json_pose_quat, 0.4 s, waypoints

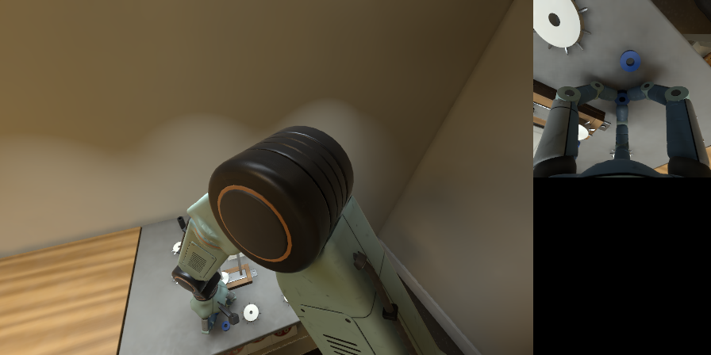R 303 259 860, 0 0 -100, -10 100 0, 17, tips 0 -16 133, 14 8 133, -15 8 133. Base. Camera 54 184 1534, 74 -24 -63, -30 -95 0
{"arm": {"position": [0.303, 0.259, 0.860], "rotation": [0.002, 0.048, -0.999, 0.002], "gripper": 0.017, "thumb": [0.000, -0.016, 0.133], "index": [0.014, 0.008, 0.133], "middle": [-0.015, 0.008, 0.133]}, "base": [0.000, 0.000, 0.000]}

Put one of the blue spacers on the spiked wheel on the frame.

{"arm": {"position": [0.303, 0.259, 0.866], "rotation": [0.003, 0.048, -0.999, 0.002], "gripper": 0.001, "thumb": [0.000, -0.009, 0.126], "index": [-0.001, 0.000, 0.121], "middle": [0.001, 0.000, 0.121]}}
